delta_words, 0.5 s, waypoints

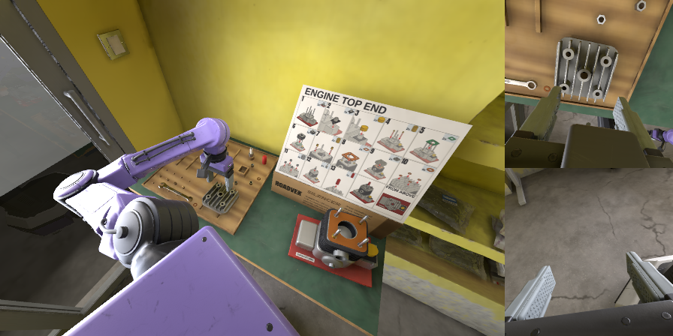R 83 1003 -390, -61 57 -55, -68 0 74, 94. L -115 538 386, -3 100 -9, 88 -1 -47, 71. Base. Head 48 50. Camera 1489, 0 77 64, 100 0 0

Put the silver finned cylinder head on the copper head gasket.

R right 0 tipaway 0 L left 9 down 86 away 4 cw 1 B500500500
